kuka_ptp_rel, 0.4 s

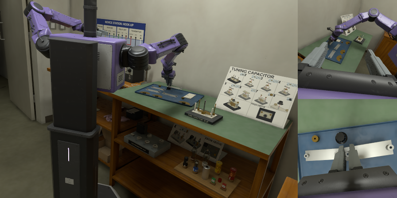R joints -66 142 -144 77 81 43 43, 683 -354 64, 49 -12 -87, -23 -97 0, 13. L joints 144 42 28 89 56 -82 102, 531 133 393, -3 -98 -19, -100 3 0, 94. Torso joints 755. Base. Camera -1029 -519 511, 93 17 -32, 21 -97 9

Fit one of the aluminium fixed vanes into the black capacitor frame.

R: PTP_REL {A1 6.72, A2 -12.80, A3 1.18, A4 12.99, A5 -11.97, A6 6.45, A7 2.53}
R: GRIP(0.0)
L: PTP_REL {A1 0.16, A2 0.03, A3 -0.05, A4 0.27, A5 -0.08, A6 0.22, A7 -0.14}
